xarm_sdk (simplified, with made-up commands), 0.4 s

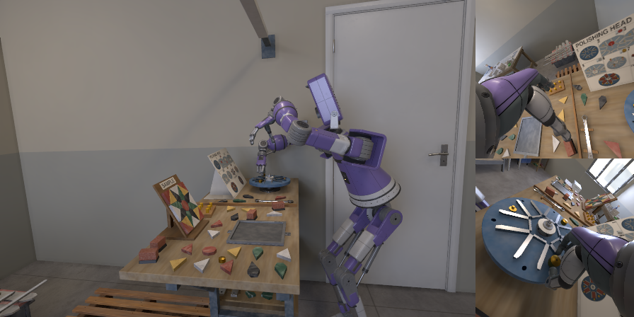R 397 -443 75, 0 0 -100, 40 92 0, 19, tips 17 23 106, 17 70 108, 6 44 74, -10 40 66. L 479 -79 343, 0 0 -100, -100 0 0, 96, tips 15 12 123, 21 -106 124, 4 -106 125, -13 -107 122. Base. Camera 821 1398 480, -13 -98 -15, -99 14 -5
right.set_servo_cartesian([396.9, -443.4, 74.9, 179.9, 0.2, 156.3])
right.set_gripper_position(164)
right.move_thumb(17.1, 23.2, 106.4)
right.move_index(17.2, 69.9, 108.1)
right.move_middle(6.4, 43.6, 74.3)
right.move_ring(-9.8, 40.2, 66.1)
left.set_servo_cartesian([478.5, -78.8, 342.8, -179.9, -0.1, -90.0])
left.set_gripper_position(850)
left.move_thumb(15.1, 12.0, 123.1)
left.move_index(21.1, -105.7, 124.2)
left.move_middle(4.0, -106.3, 125.3)
left.move_ring(-12.5, -106.9, 121.6)
base.move(0.0, 0.0, 0.0)

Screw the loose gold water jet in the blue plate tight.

right.set_servo_cartesian([396.3, -441.3, 73.8, 180.0, 0.1, 203.5])
right.set_gripper_position(163)
right.move_thumb(16.9, 23.1, 106.9)
right.move_ring(-9.8, 40.2, 66.2)
left.set_servo_cartesian([478.6, -78.7, 342.7, -180.0, -0.1, -90.0])
base.move(0.1, 0.2, 0.0)
